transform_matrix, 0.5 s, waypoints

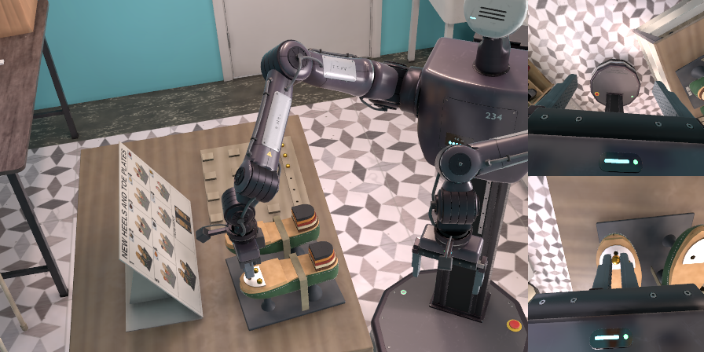R 551 -404 989, 0 1 -100, -76 -65 0, 12. L 511 35 1109, 0 0 -100, 0 -100 0, 110. Base. Camera 1447 171 2241, -64 -36 -67, -43 90 -8
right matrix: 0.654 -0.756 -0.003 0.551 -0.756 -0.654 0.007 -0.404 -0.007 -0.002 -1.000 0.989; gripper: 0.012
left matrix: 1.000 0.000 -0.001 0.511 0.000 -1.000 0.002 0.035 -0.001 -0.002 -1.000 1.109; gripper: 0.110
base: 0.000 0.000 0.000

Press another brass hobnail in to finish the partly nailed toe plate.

right matrix: 0.646 -0.763 -0.001 0.552 -0.763 -0.646 0.001 -0.405 -0.002 0.000 -1.000 0.983; gripper: 0.000
left matrix: 1.000 0.000 -0.001 0.510 0.000 -1.000 0.001 0.035 -0.001 -0.001 -1.000 1.109
base: 0.000 0.000 0.001
